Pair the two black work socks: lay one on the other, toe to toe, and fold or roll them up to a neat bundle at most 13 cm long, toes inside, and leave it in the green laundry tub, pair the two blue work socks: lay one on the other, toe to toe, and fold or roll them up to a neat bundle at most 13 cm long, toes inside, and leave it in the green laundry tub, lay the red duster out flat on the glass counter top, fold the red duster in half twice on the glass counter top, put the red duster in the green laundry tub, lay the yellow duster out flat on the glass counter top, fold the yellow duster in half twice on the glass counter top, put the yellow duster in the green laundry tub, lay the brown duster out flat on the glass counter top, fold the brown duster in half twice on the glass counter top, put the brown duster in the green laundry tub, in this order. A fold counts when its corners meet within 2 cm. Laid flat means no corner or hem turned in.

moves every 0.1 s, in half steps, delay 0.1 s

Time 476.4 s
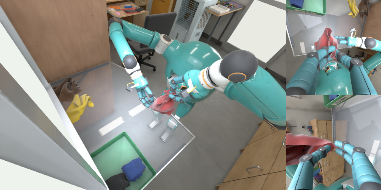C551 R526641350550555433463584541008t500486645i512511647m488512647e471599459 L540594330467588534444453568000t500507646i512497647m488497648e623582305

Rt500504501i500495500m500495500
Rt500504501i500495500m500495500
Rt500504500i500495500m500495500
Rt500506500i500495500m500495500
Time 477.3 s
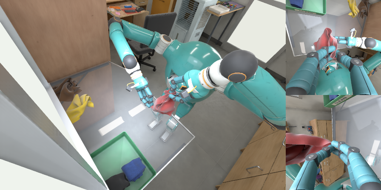C551 R526641350550555433463584541000t500495646i512502647m488503647e471599459 L540594330467588534444453568000t500507646i512497647m488497648e623582305

Rt500523486i500481489m500481490
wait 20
R497498503t500520488i500483491m500484491
R494494506t500509493i500494495m500494495
R494494506t500490499i500511500m500511500
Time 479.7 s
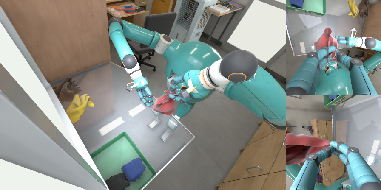C551 R525641351550555433463584541000t500498645i512500646m488500646e471599459 L540594330467588534444453568000t500507646i512497647m488497648e623582305

R496494507t500484500i500518500m500518500
R496494507t500479502i500522501m500522501
R494494506t500484502i500517501
R494494506
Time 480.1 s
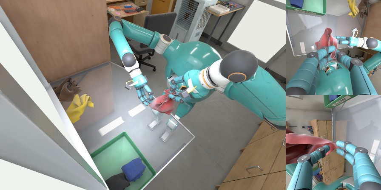C551 R524639352550555433463584541022t500480645i512519646m488519646e471599461 L540594330467588534444453568000t500507646i512497647m488497648e623582305

R494494506i500504500
R497496506
hold
hold
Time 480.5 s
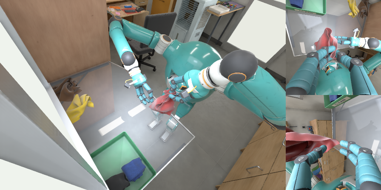C551 R523639353550555433463584541033t500474646i512525647m488524646e471599463 L540594330467588534444453568000t500507646i512497647m488497648e623582305

hold
hold
hold
hold
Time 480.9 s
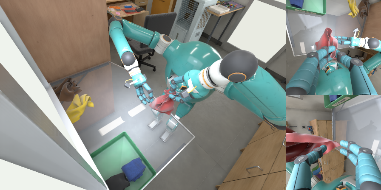C551 R523639353550555433463584541034t500474646i512525647m488524646e471599463 L540594330467588534444453568000t500507646i512497647m488497648e623582305

hold
hold
hold
hold
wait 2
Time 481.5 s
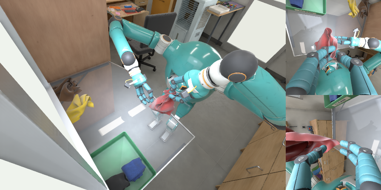C551 R523639353550555433463584541034t500474646i512525647m488524646e471599463 L540594330467588534444453568000t500507646i512497647m488497648e623582305

hold
hold
hold
R499504501t500494500i500506500m500506500
R497506503t500493500m500507500
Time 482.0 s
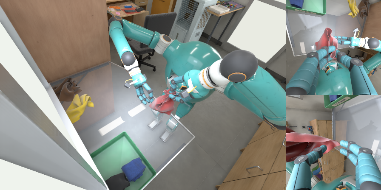C551 R523639353550555433463584541034t500474646i512525647m488525646e471599463 L540594330467588534444453568000t500507646i512497647m488497648e623582305

R497506503i500505500
R499506501
R503508497
R507510490
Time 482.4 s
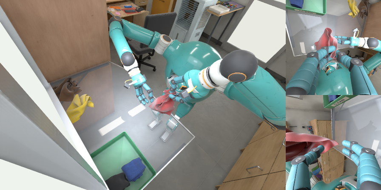C551 R523640354550555433463584541047t500467646i512531647m488531646e471600463 L540594330467588534444453568000t500507646i512497647m488497648e623582305

R510510487
R510510487
R510510487
R508510489
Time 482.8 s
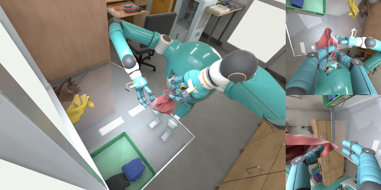C551 R525642351550555433463584541047t500467646i512531647m488531646e471600460 L540594330467588534444453568000t500507646i512497647m488497648e623582305

R504506493
hold
hold
R501502499491500494500t500503500i500498500m500498500
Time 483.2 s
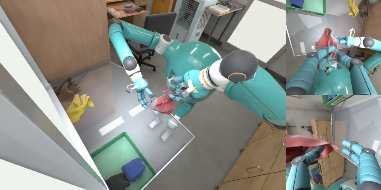C551 R526643350550555433463584541047t500467646i512531647m488531646e471600458 L540594330467588534444453568000t500507646i512497647m488497648e623582305

R503504497484498487500t500504499i500497500
R503506497480498483500t500502500i500498500
R503504497476500482500t500504499i500497499m500497499
R503502497474500480500t500499500i500499500m500499500
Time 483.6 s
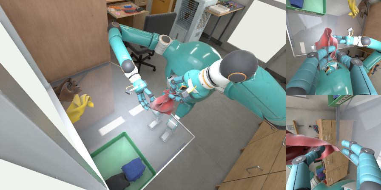C551 R527644349555542428471591530042t500470645i512529647m488530646e469608460 L540594330467588534444453568000t500507646i512497647m488497648e623582305

R501500496474498480500t500499500i500501500
R501500496479498482500
R500500497480500483500i500501500
R503500497484500487500
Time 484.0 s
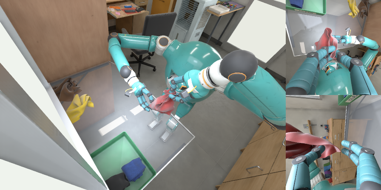C551 R527643348560521423483598514042t500470645i512529646m488529646e468626463 L540594330467588534444453568000t500507646i512497647m488497648e623582305

R501500499489500492500
R501498499493500496500
R500500500
hold
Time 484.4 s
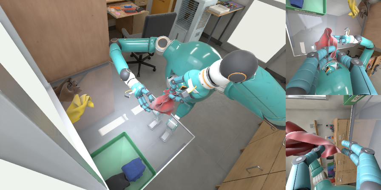C551 R527643348561513422489599507042t500470645i512529646m488529646e469637464 L540594330467588534444453568000t500507646i512497647m488497648e623582305

hold
R500502500t500504500i500496500m500496500
hold
R500504500t500504500i500496500m500496500
Rt500504500i500496500m500496500
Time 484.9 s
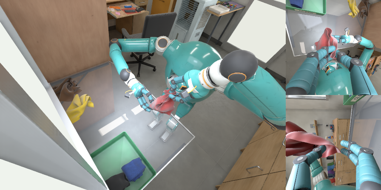C551 R527644348561512422489599507035t500473645i512526646m488526646e469637464 L540594330467588534444453568000t500507646i512497647m488497648e623582305

Rt500504500i500496500m500496500
Rt500504500i500496500m500496500
Rt500504500i500496500m500496500
Rt500504500i500496500m500496500
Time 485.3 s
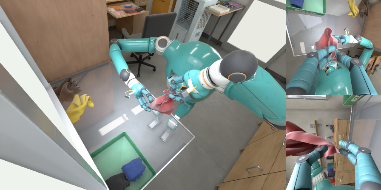C551 R527644348561512422489599507026t500478645i512521646m488521646e469637464 L540594330467588534444453568000t500507646i512497647m488497648e623582305

Rt500504500i500496500m500496500
Rt500504500i500496500m500496500
Rt500504500i500496500m500496500
Rt500504500i500496500m500496500
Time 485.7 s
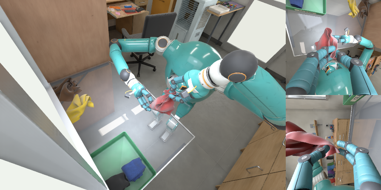C551 R527644348561513422489599507015t500484645i512516646m488516646e469637464 L540594330467588534444453568000t500507646i512497647m488497648e623582305

Rt500504500i500496500m500496500
Rt500504500i500496500m500496500
Rt500504500i500496500m500496500
Rt500504500i500496500m500496500
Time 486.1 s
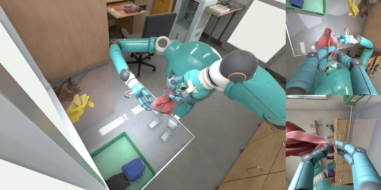C551 R527644348561513422489599507007t500488645i512512646m488512646e469637464 L540594330467588534444453568000t500507646i512497647m488497648e623582305

Rt500504500i500496500m500496500
Rt500504500i500495500m500496500
Rt500504500i500495500m500496500
Rt500504500i500495500m500495500
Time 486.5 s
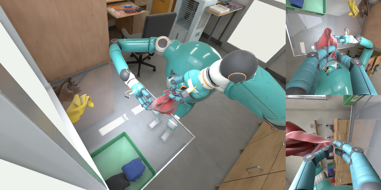C551 R527644348561513422489599507000t500492645i512507647m488508647e469637464 L540594330467588534444453568000t500507646i512497647m488497648e623582305

Rt500505500i500495500m500495500
Rt500506499i500494499m500494499
Rt500506498i500495498m500495498
Rt500515492i500487494m500487494
Rt500523486i500481490m500481490
Rt500525485i500479489m500479489
Rm500481490
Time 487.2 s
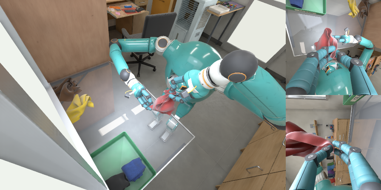C551 R527644348561513422489599507000t500495646i512505647m488504647e469637464 L540594330467588534444453568000t500507646i512497647m488497648e623582305

hold
hold
hold
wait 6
R499488501501496513500 L501504499501498499500
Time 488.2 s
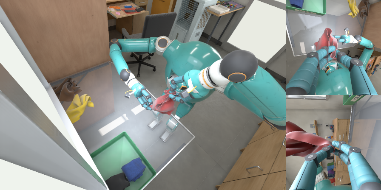C551 R527644348561512422489599507000t500495646i512505647m488503646e469637464 L540594330467588534444453568000t500507646i512497647m488497648e623582305

R496474504500494525500 L501506496506494497500
R494466506500494531500 L503508494508492497500
R494468506502494530500 L503510494508490497500
R493466504503494531500 L503512494510488496500
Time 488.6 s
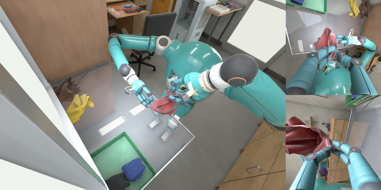C551 R526639349561523424471596506000t500495646i512505647m488503646e468627464 L540596329467587536440451563000t500507646i512497647m488497648e624583304

R493466504503494531500 L504512493513488496500
R494466506500494531500 L504512493513486496500
R496468504500494531500 L504514493514484494500
R496468504502494530500 L504514493514484494500
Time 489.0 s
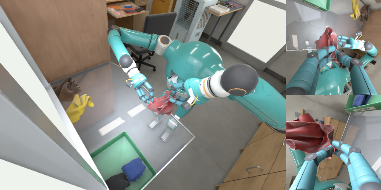C551 R525632350557537427450587505000t500495646i512505647m488503646e468614463 L541598328466585540432448552000t500507646i512497647m488497648e626585303

R496466504502494530500 L506514491517484494500
R494466506502494533500 L504516490517482494500
R494466506500492531500 L504518490517482494500
R496466504500488528500 L506516491517482494500
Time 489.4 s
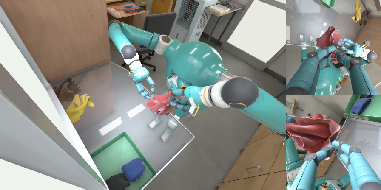C551 R524625351550551430431573503000t500495646i512505647m488503646e470605462 L542602326464581546424446536000t500507646i512497647m488497648e630587302

R494464503496482527500 L507518490517482494500
R494464503496480527500 L504516490518482493500
R493464501496480527500 L504518490518482493500
R493462501496480527500 L506518491517480494500
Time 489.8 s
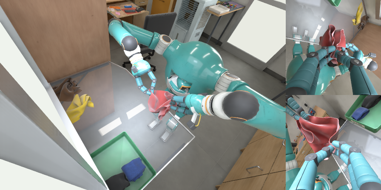C551 R522617352547559435418557492000t500495646i512505647m488503646e471601459 L543605324461576551418446519000t500507646i512497647m488497648e634590301

R494462503494478525500 L507518490517480494500
R496464504496478524500 L506516491518482493500t500476486
R494464503497480525500e508476480 L506516491518482493500
R492464503496480527500e511470483 L504516490516482493500
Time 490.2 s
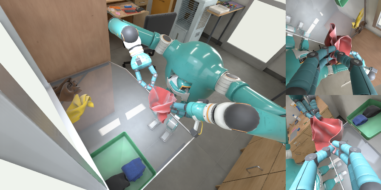C551 R521610353546566440412541477000t500495645i512505647m488502646e472597455 L544609323457571555414448499000t500507646i512497647m488497648e639593300

R494462503496478527500e510476482 L506514491514484494500
R494464503496480527500 L504516493514484494500
R494464503494480525500 L504516493514484494500
R494462503494480525500 L504514493514486494500
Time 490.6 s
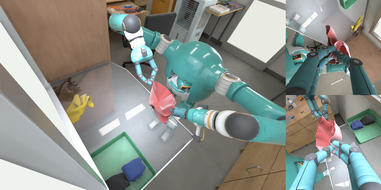C551 R520601354540573445410519460000t500495645i512505647m488502646e475591450 L545612321452567557413454481000t500507646i512497647m488497648e644596300

R493462504496480527500 L504512493513486496500
R493464504496480527500 L504510493511488497500
R494464503496478527500 L504510496511490497500
R494464503496478527500 L503508497508490497500
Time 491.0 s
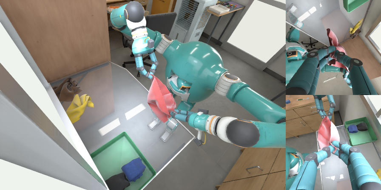C551 R518594355534578447415503448000t500495645i512505647m488503646e477587446 L546614319449563558414458471000t500507646i512497647m488497648e646597300

R494466503496482524500 L501508496507492496500
R499478501497488514500 L501504499504496499500
R499492501500496506500
hold
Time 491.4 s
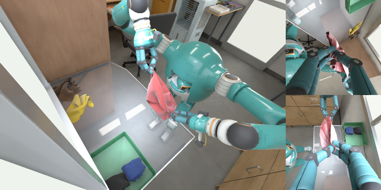C551 R517588355529581449422490439000t500495645i512505648m488503646e479583443 L546616319447561559415460465000t500507646i512497647m488497648e648598300

hold
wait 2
Lt500480488i500515491m500517490
Lt500494495i500501497m500503496
Lt500511499i500485500m500486499
